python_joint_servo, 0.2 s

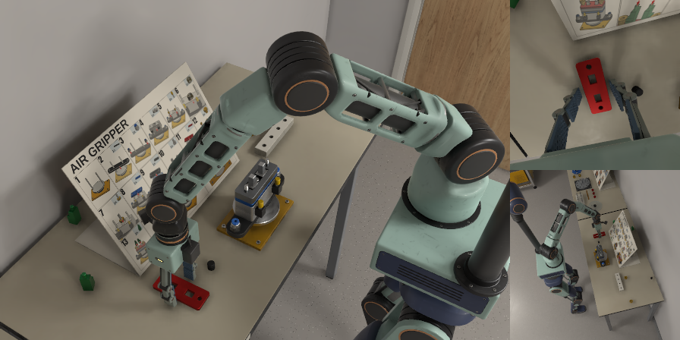R joints -43 52 -9 96 13 33 24, 448 309 26, 0 0 -100, 3 -100 0, 62. Torso joints 435. Base. Camera -3 801 1054, 34 -61 -72, -87 -50 1
arm.servo_j([-0.756, 0.916, -0.160, 1.673, 0.233, 0.571, 0.426])
arm.gripper.move(0.062)
torso.move(0.435)
base.move(0.000, 0.000, 0.000)

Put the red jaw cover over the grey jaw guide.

arm.servo_j([-0.754, 0.919, -0.158, 1.675, 0.234, 0.564, 0.424])
